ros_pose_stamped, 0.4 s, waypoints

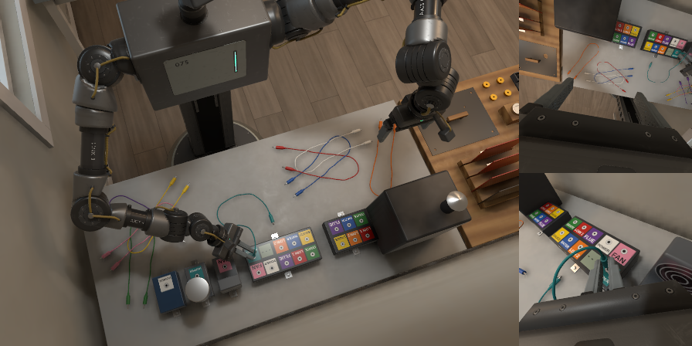R 578 -23 85, 53 63 -58, 76 -64 0, 11. L 464 418 506, 0 0 -100, 0 -100 0, 110. Base. Camera 779 -93 1489, -31 12 -94, 32 95 2
right_pose: {position: {x: 0.5776, y: -0.0225, z: 0.0851}, orientation: {x: -0.805, y: -0.374, z: -0.418, w: 0.194}}
right_gripper: {position: 0.0107}
left_pose: {position: {x: 0.4638, y: 0.4185, z: 0.5063}, orientation: {x: 1.000, y: 0.000, z: 0.000, w: 0.000}}
left_gripper: {position: 0.1100}
base: {forward: 0.0000, left: 0.0000, turn_left: 0.000}

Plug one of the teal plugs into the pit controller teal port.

right_pose: {position: {x: 0.5780, y: -0.0219, z: 0.0804}, orientation: {x: -0.804, y: -0.376, z: -0.417, w: 0.194}}
right_gripper: {position: 0.0000}
left_pose: {position: {x: 0.4638, y: 0.4183, z: 0.5062}, orientation: {x: 1.000, y: 0.000, z: 0.000, w: 0.000}}
base: {forward: -0.0001, left: 0.0000, turn_left: 0.000}
